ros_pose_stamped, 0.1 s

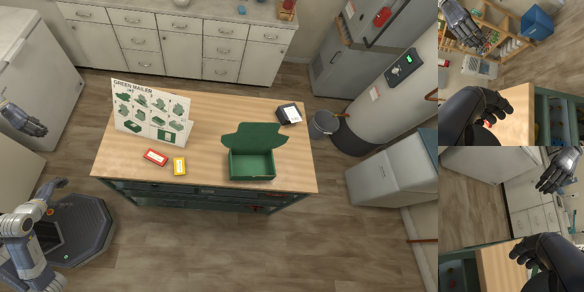R 360 -191 1072, 42 0 -91, 0 100 0, 80, tips 15 -1 124, 21 94 125, 4 94 125, -12 95 122, -27 95 106. L 361 190 1072, 42 0 -91, 0 100 0, 77, tips 15 -1 124, 21 -92 125, 4 -92 125, -12 -93 122, -27 -92 108. Base. Camera 696 -674 1972, 32 33 -89, 82 -57 9
right_pose: {position: {x: 0.3602, y: -0.1909, z: 1.0724}, orientation: {x: 0.000, y: 0.977, z: 0.000, w: 0.215}}
right_gripper: {position: 0.0798}
right_thumb: {thumb_x: 0.0150, thumb_y: -0.0007, thumb_z: 0.1244}
right_index: {index_x: 0.0208, index_y: 0.0940, index_z: 0.1251}
right_middle: {middle_x: 0.0037, middle_y: 0.0944, middle_z: 0.1252}
right_ring: {ring_x: -0.0124, ring_y: 0.0946, ring_z: 0.1219}
right_little: {little_x: -0.0273, little_y: 0.0954, little_z: 0.1064}
left_pose: {position: {x: 0.3606, y: 0.1895, z: 1.0725}, orientation: {x: 0.000, y: 0.976, z: 0.001, w: 0.218}}
left_gripper: {position: 0.0767}
left_thumb: {thumb_x: 0.0148, thumb_y: -0.0007, thumb_z: 0.1244}
left_index: {index_x: 0.0207, index_y: -0.0923, index_z: 0.1253}
left_middle: {middle_x: 0.0042, middle_y: -0.0925, middle_z: 0.1254}
left_ring: {ring_x: -0.0124, ring_y: -0.0927, ring_z: 0.1219}
left_little: {little_x: -0.0273, little_y: -0.0921, little_z: 0.1081}
base: {forward: 0.0000, left: 0.0000, turn_left: 0.000}

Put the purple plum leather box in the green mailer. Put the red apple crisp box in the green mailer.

right_pose: {position: {x: 0.3600, y: -0.1906, z: 1.0725}, orientation: {x: 0.000, y: 0.977, z: 0.000, w: 0.215}}
right_gripper: {position: 0.0800}
right_index: {index_x: 0.0207, index_y: 0.0941, index_z: 0.1251}
right_middle: {middle_x: 0.0037, middle_y: 0.0946, middle_z: 0.1252}
right_ring: {ring_x: -0.0124, ring_y: 0.0948, ring_z: 0.1219}
left_pose: {position: {x: 0.3604, y: 0.1898, z: 1.0724}, orientation: {x: 0.000, y: 0.976, z: 0.000, w: 0.218}}
left_gripper: {position: 0.0762}
left_thumb: {thumb_x: 0.0149, thumb_y: -0.0008, thumb_z: 0.1244}
left_index: {index_x: 0.0207, index_y: -0.0925, index_z: 0.1253}
left_middle: {middle_x: 0.0043, middle_y: -0.0919, middle_z: 0.1253}
left_ring: {ring_x: -0.0124, ring_y: -0.0924, ring_z: 0.1217}
left_little: {little_x: -0.0278, little_y: -0.0944, little_z: 0.1072}
base: {forward: 0.0196, left: 0.0466, turn_left: -0.062}
